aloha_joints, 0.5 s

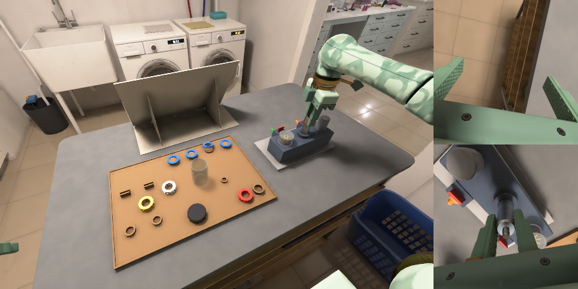R joints 82 70 -68 76 121 -115 157, 498 -531 142, 0 0 -100, -91 40 0, 23. L joints 28 67 -26 121 80 -92 67, 476 363 80, 42 0 -91, 0 -100 0, 110. Torso joints 287. Base. Head -25 44. Camera 161 -35 526, 65 -30 -70, -42 -91 0
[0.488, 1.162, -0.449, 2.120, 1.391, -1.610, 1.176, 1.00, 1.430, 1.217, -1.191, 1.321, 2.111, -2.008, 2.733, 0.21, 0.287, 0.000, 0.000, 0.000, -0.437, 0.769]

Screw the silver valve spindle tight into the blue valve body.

[0.488, 1.162, -0.449, 2.120, 1.391, -1.610, 1.176, 1.00, 1.400, 1.212, -1.147, 1.331, 2.095, -2.029, 2.366, 0.34, 0.287, 0.000, 0.000, 0.000, -0.437, 0.769]
